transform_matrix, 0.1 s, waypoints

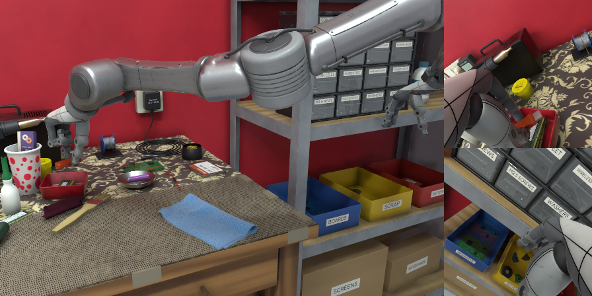R 337 18 841, 0 0 -100, 100 0 0, 104, tips 9 -10 133, 25 112 135, 7 113 135, -11 113 131. L 497 880 840, 15 6 -99, -89 -42 -16, 3, tips 16 -37 134, 17 -65 135, 7 -49 67, -11 -46 60. Camera -456 985 1148, 85 -43 -30, -45 -89 0
right matrix: 0.001 1.000 -0.001 0.337 1.000 -0.001 -0.002 0.018 -0.002 -0.001 -1.000 0.841; gripper: 0.104; thumb: 0.009 -0.010 0.133; index: 0.025 0.112 0.135; middle: 0.007 0.113 0.135; ring: -0.011 0.113 0.131
left matrix: 0.421 -0.894 0.153 0.497 -0.907 -0.416 0.062 0.880 0.008 -0.165 -0.986 0.840; gripper: 0.003; thumb: 0.016 -0.037 0.134; index: 0.017 -0.065 0.135; middle: 0.007 -0.049 0.067; ring: -0.011 -0.046 0.060

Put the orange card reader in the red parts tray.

right matrix: 0.001 1.000 -0.001 0.337 1.000 -0.001 -0.001 0.017 -0.001 -0.001 -1.000 0.841
left matrix: 0.467 -0.870 0.156 0.507 -0.884 -0.459 0.084 0.891 -0.002 -0.177 -0.984 0.840; gripper: 0.000; thumb: 0.016 -0.045 0.132; index: 0.018 -0.056 0.132; middle: 0.007 -0.048 0.068; ring: -0.011 -0.046 0.061
